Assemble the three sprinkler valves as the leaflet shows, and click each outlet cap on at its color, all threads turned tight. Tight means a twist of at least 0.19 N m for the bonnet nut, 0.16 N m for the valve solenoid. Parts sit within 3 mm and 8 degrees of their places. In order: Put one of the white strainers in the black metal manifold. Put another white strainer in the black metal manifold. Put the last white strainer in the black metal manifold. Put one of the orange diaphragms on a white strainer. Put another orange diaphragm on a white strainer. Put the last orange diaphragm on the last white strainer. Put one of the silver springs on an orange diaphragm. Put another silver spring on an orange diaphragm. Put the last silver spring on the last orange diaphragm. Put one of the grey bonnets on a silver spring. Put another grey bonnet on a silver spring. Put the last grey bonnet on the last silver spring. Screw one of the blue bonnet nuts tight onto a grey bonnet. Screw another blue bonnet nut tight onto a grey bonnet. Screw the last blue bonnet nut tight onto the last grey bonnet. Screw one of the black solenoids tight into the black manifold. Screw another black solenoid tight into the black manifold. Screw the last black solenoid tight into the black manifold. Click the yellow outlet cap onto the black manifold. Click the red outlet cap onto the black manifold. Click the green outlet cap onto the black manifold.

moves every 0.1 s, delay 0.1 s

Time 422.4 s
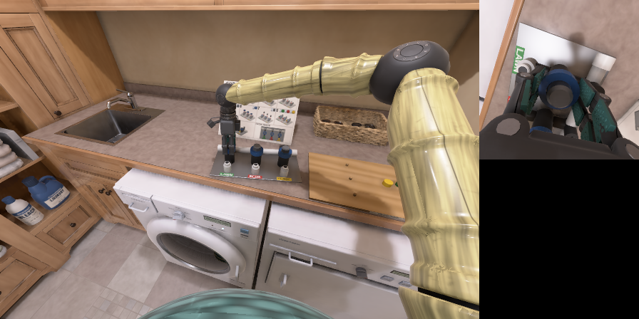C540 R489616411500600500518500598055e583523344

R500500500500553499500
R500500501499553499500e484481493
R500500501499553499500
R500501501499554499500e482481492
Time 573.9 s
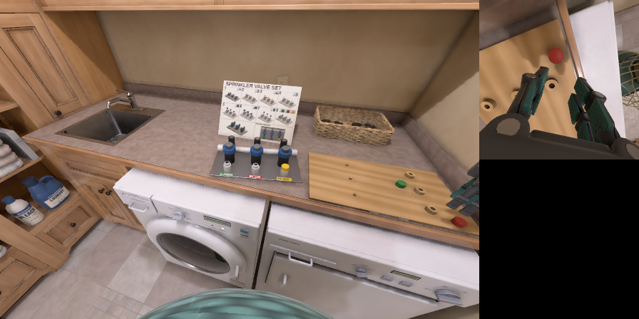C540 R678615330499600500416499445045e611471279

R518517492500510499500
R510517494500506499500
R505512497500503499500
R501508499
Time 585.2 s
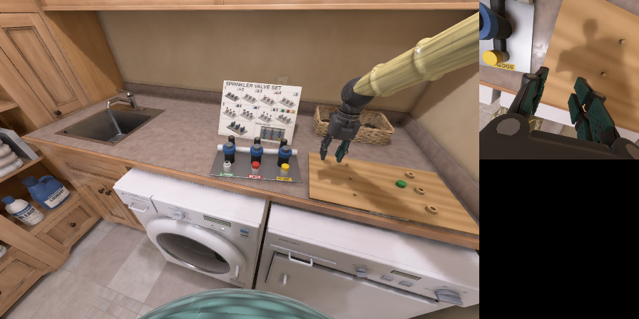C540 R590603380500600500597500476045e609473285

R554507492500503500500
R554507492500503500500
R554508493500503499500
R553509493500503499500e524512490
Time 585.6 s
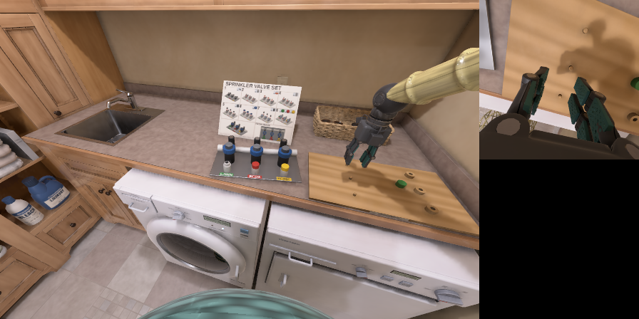C540 R614606376499600500596501473045e622478279

R553509493500502499500e525513490
R554510492500502499500e524514490
R553511492500503499500e522515492
R550512492e521515493
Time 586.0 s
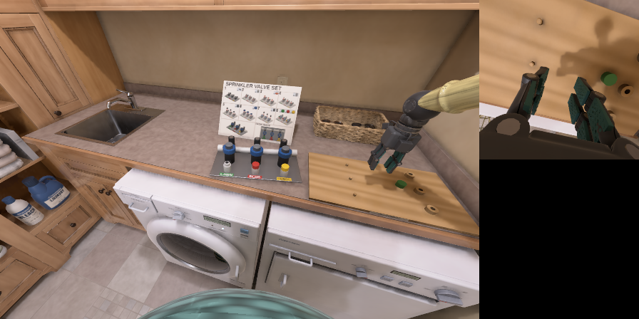C540 R640611372499600500595501469045e636485273

R545513494500502499500e519515495
R539514495500502499500e516515498
R531514496500502499500e512513500
R522514497
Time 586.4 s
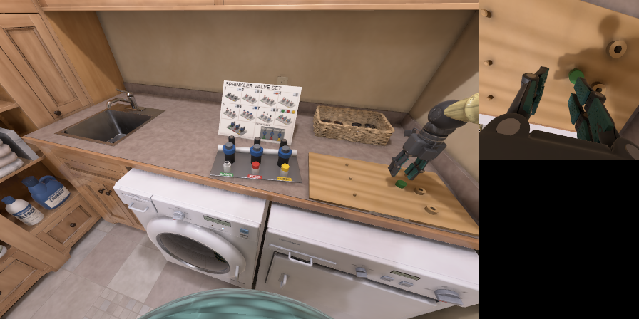C540 R659617369499600500594501466045e643492272

R513513498
R506510499
R501506499
hold
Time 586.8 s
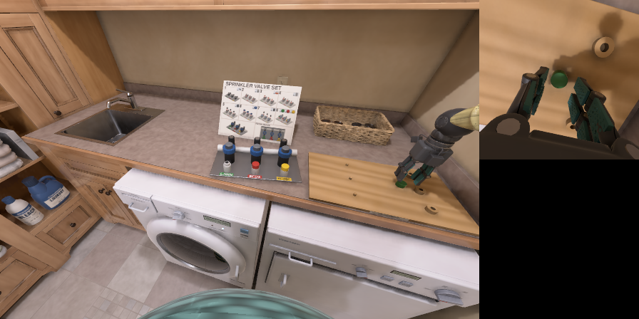C540 R665622369500600500594500465045e645495273

hold
R499499500
hold
R500502501
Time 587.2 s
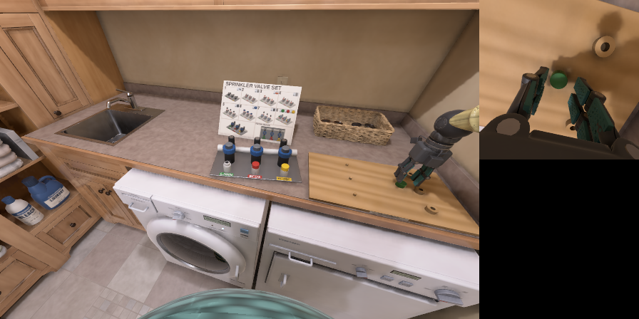C540 R665623368500600500594500465045e645495273

R499507502
R499513502
R499516501
R499514500
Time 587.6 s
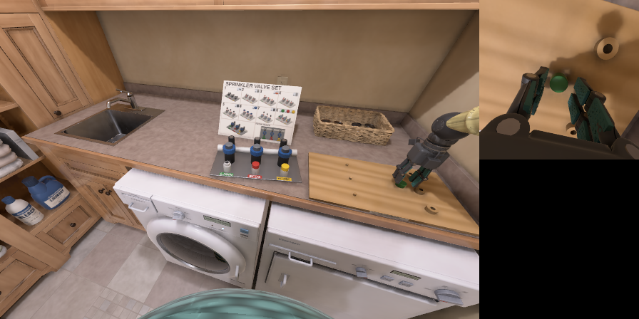C540 R665627369500600500594500465045e646497276

R499509500
R499504500
R499501500
hold
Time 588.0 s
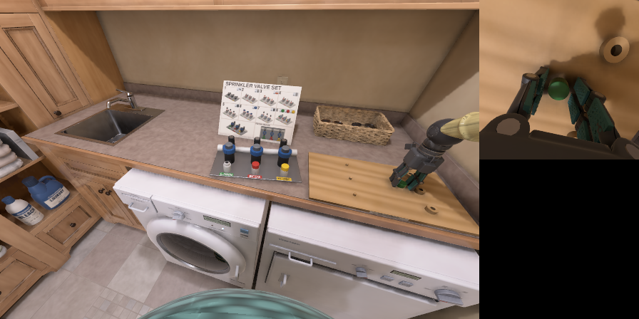C540 R665630369500600500594500465045e646498277

R499500499500500500460
R499499499500500500460
R499499500500500500460
R499499500500500500469
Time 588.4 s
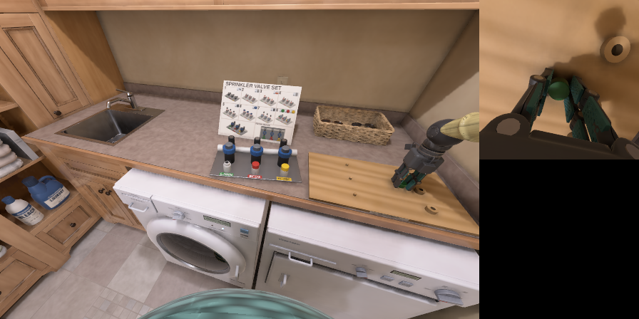C540 R665630369500600500594500465029e646498277

hold
hold
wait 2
R499492500e501498495
R499484500e500495492
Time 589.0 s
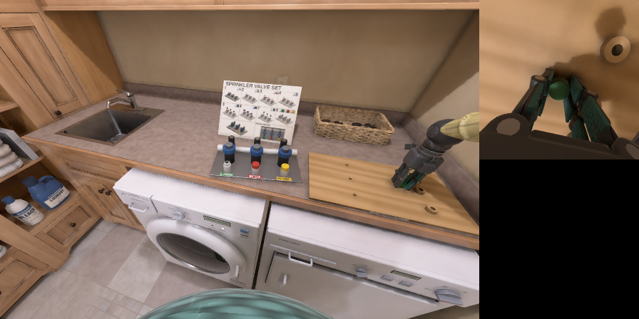C540 R665630369500600500594500465029e646498277

R498478500e497491491
R495475500e495489492
R483475502e490486495
R469477504500499500500e485483499
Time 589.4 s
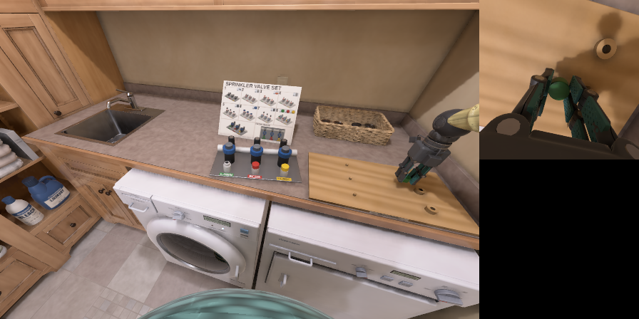C540 R661620370500600500594500465029e644493273

R457480506500498500500e480482503
R450483506499498500500e478482505
R447486506499498500500e477483507
R446488507500498500500e476484508
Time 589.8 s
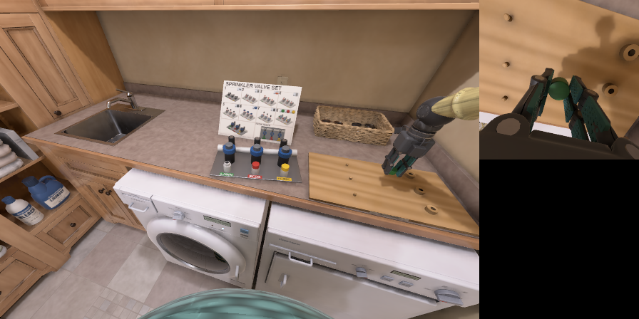C540 R642612372501600500595499468029e634485275

R446489507500498501500
R445489508500498501500
R445490508500498501500
R445491507500498501500e476489511
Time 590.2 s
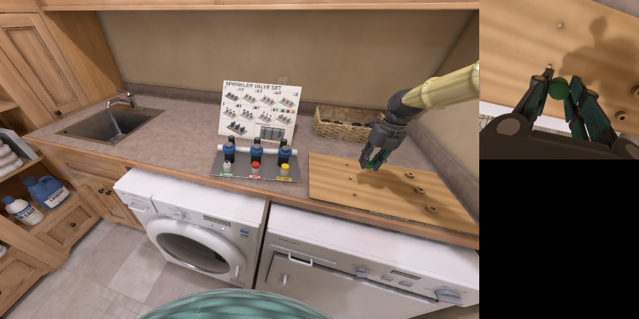C540 R618608376501600500596499471029e622478280

R446492507500498501500e477491511
R446492507500498501500e475491512
R446493508500498500500e474492512
R445493508500498500500
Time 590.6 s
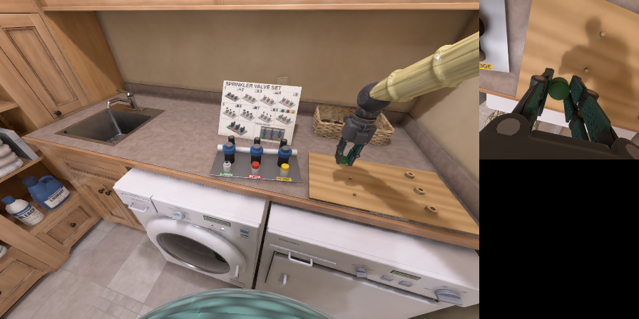C540 R595604379501600500597499474029e610474285

R445494507500498501500
R446494507500497501500
R446494507e473495513
R446494507500498501500e473497513
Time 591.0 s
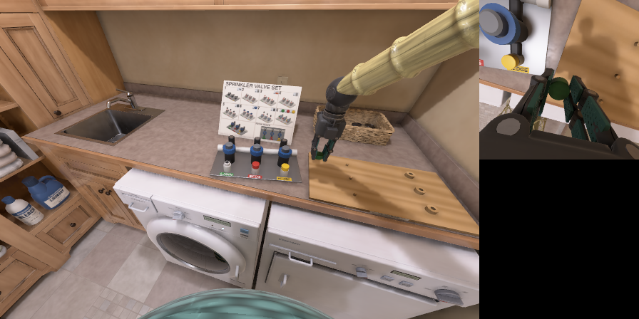C540 R574602382501600500597499477029e600471290

R445495507500498501500e472498513
R445497507500497500500e470499514
R445497508e469499514
R446497508501498501500
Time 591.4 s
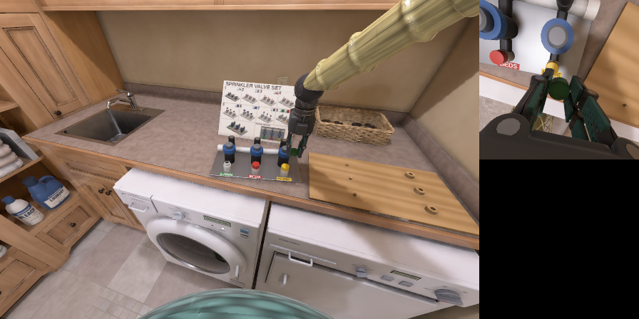C540 R550600385501600499598499480029e587470296

R446497507501498501500
R446498507500498501500
R445498508500498501500
R445499508500498501500e469506513
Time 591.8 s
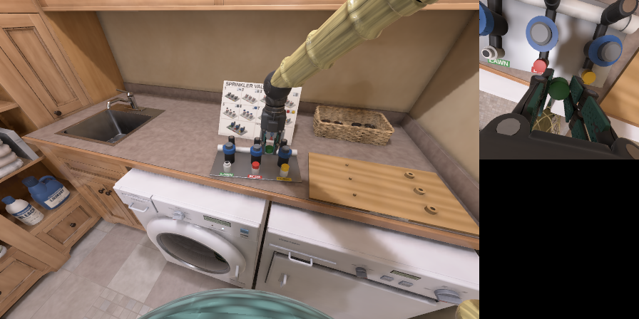C540 R527599389500600500599500483029e572470302

R446500507500498500500e470507514
R447501507500498500500
R449503507500498501500
R453506506500498501500
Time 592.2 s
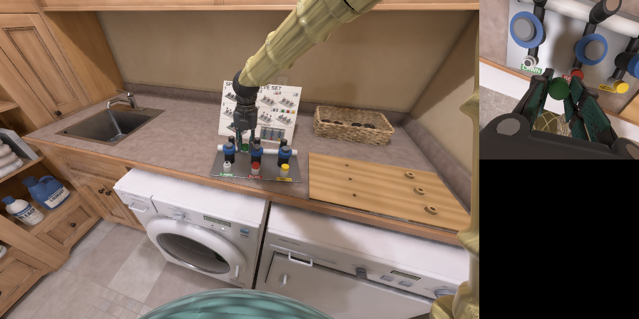C540 R503600392501600499599499486029e557474308

R461509505501498501500
R471512504
R483518502
R492523501
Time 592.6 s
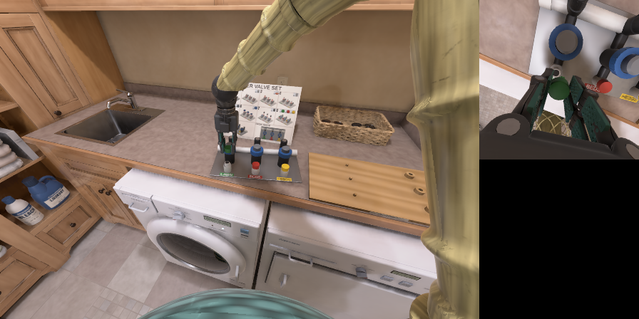C540 R488604394500600500599500488029e545478312

R498524500e497511511
R500522499
R501516499
R500510500
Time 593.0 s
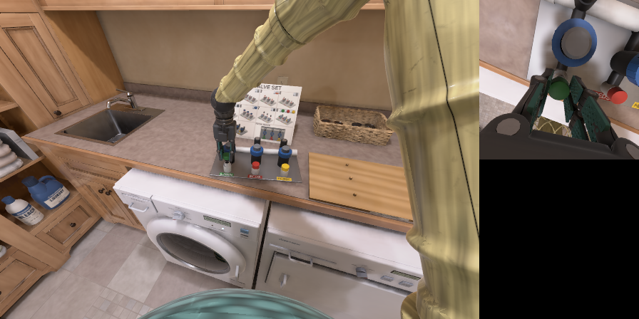C540 R487615394500600500599500488029e542483317

R500505500
hold
hold
hold
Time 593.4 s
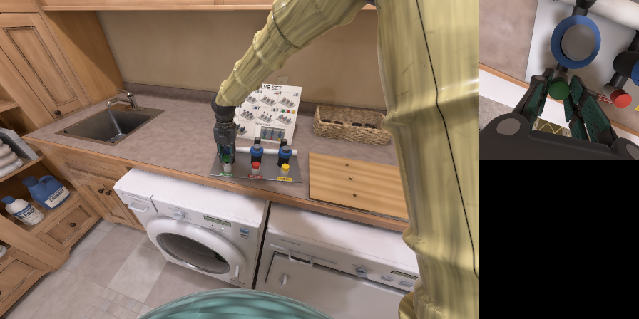C540 R487616394500600500599500488029e542483318

hold
R499505500
R500510500
R500513500
R500512500
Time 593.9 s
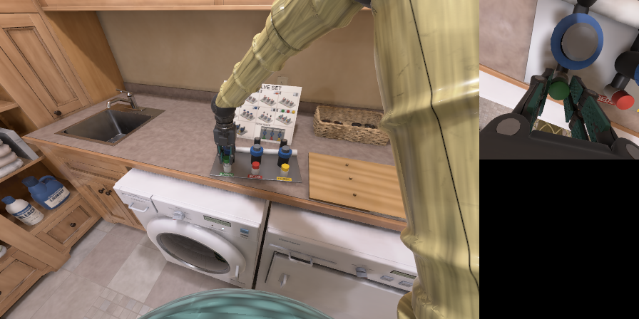C540 R487619394500600500599500488029e541485319

R500511500
R500509500
R499508500
R499507500
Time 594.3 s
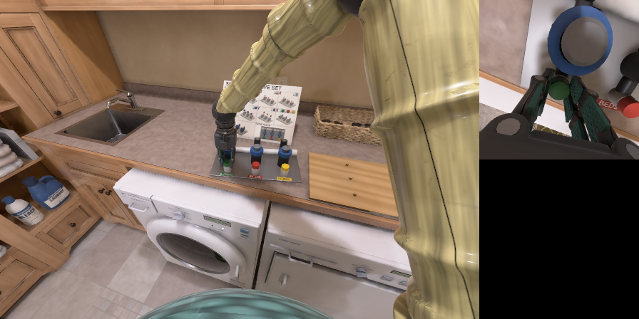C540 R487623394500600500599500488029e540486321

R499507500
hold
R500504500
R500501500
R499499500
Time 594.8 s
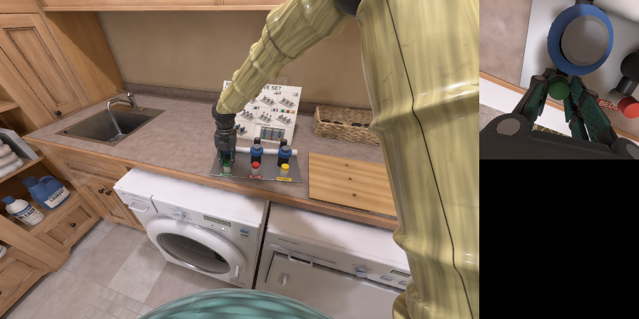C540 R487623394500600500599500488029e540486321

R499498500
R499497500
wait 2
R499497500500499500511
hold
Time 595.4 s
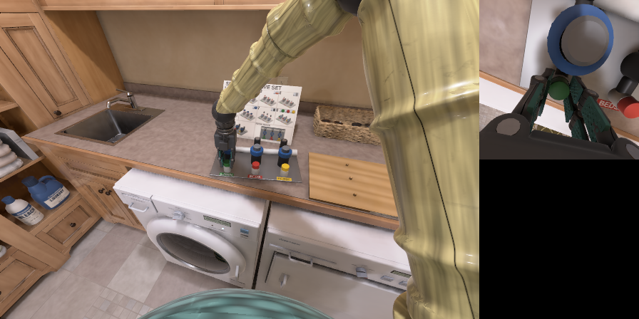C540 R487623394500600500599500488029e539486320

hold
hold
R500497500
R500491500
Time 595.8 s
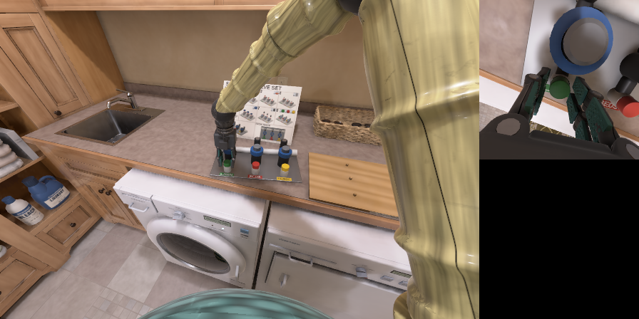C540 R487622394500600500599500489040e540486320

R500482500
R500474500e508490491
R501469499500500500540e510488489
R501467497500500500540e509486486
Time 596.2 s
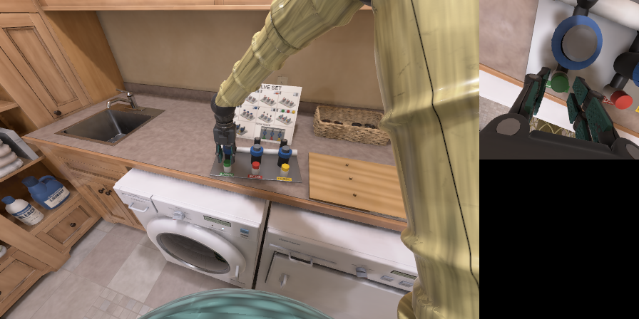C540 R487615394500600500599500489040e542483317

R500465490499500500540
R500464481499500500540
R502467476500500500529
R502471475
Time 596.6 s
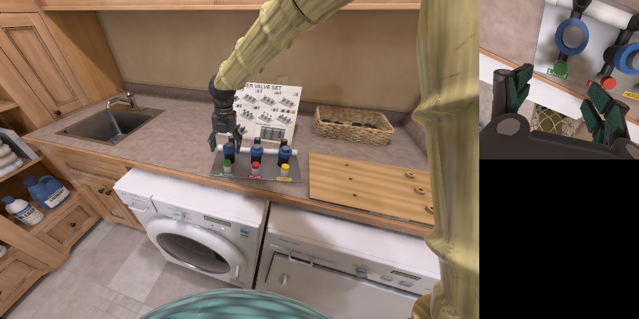C540 R487600390500600500599500489094e545475309

R501476478
R501481482
R501488486
R501495488
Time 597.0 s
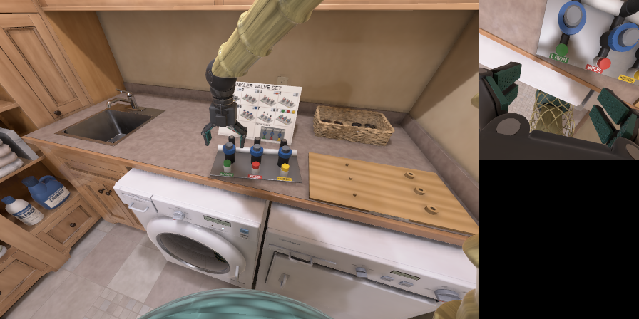C540 R488589380500600501599500489112e549466297

R501502492
R500505496
R499505499
Re501502503
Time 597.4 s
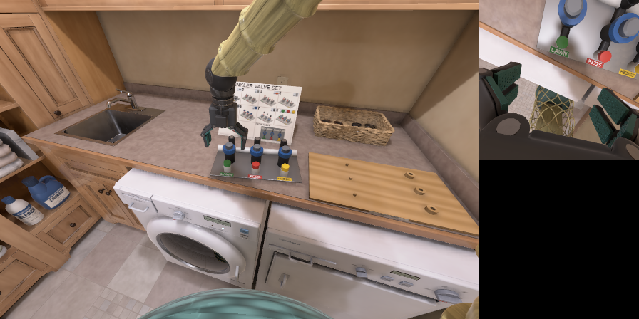C540 R488589377500600500599500489112e548466296

hold
hold
R500500500
R500500500
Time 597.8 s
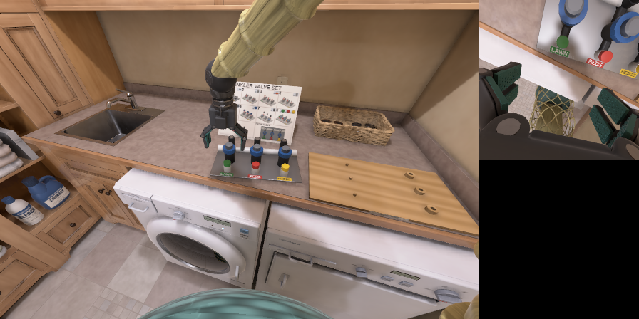C540 R488590377500600500599500489112e549466297

hold
R501500500
hold
hold
hold
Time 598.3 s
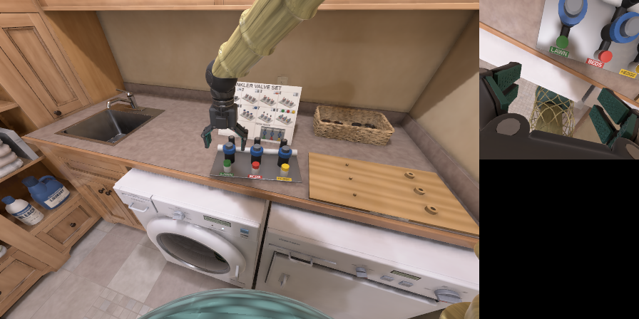C540 R488590377500600500599500489112e549466297

hold
hold
hold
hold
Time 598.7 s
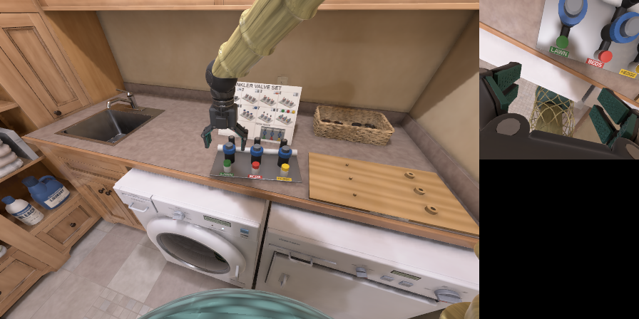C540 R488590377500600500599500489112e549466297

hold
hold
hold
hold
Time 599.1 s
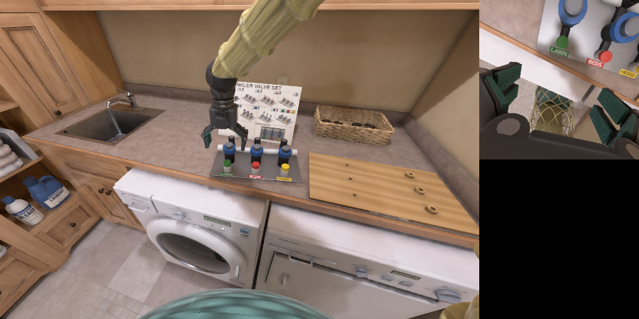C540 R488590377500600500599500489112e549466297

done
